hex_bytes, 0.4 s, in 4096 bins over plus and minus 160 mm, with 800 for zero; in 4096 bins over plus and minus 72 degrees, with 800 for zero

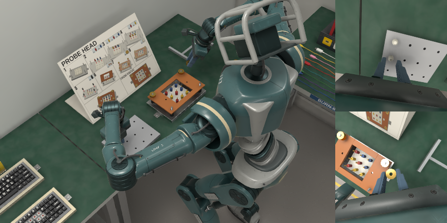R 89 1246 1274, -38 92 -1, -3 0 100, 27. L -203 1303 881, 0 100 0, 68 0 74, 28. Base. Camera 1357, -1 78 62, 100 1 0

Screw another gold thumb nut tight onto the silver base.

6C44776EB87F8016AEFFF800800800800800800BE5800800800
